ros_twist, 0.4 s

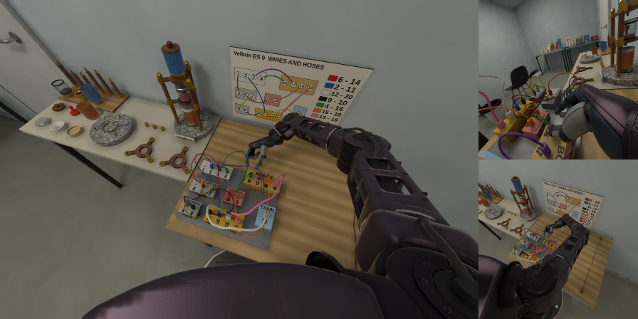R 436 -82 112, -77 32 -55, 39 92 0, 11, tips 12 23 105, 13 56 105, 6 36 62, -8 34 55, -18 33 50. Base. Head -5 57. Camera 121 -8 649, 54 -4 -84, -8 -100 0

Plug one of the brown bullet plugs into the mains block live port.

twist: {linear: {x: 0.039, y: -0.016, z: 0.073}, angular: {x: -0.23, y: -0.52, z: 0.00}}
gripper: {position: 0.015}
thumb: {thumb_x: 0.000, thumb_y: 0.000, thumb_z: 0.000}
index: {index_x: 0.000, index_y: 0.000, index_z: 0.000}
middle: {middle_x: 0.000, middle_y: 0.000, middle_z: 0.000}
ring: {ring_x: 0.000, ring_y: 0.000, ring_z: 0.000}
little: {little_x: 0.000, little_y: 0.000, little_z: 0.000}
cmd_vel: {linear: {x: 0.000, y: 0.000}, angular: {z: 0.000}}
head: {pan: 0.00, tilt: 0.00}
